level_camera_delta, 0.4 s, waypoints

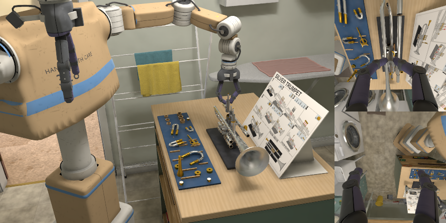R -199 215 596, 0 100 0, -17 0 99, 126, tips 0 -74 146, 0 74 147. L 220 575 1235, -1 100 0, 99 1 16, 9, tips 0 14 145, 0 -12 145. Base. Camera 784, -3 44 90, 100 6 0

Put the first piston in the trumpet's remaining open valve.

R499500501500500500500 L506507494500500500491t500473485i500538476 B500500500
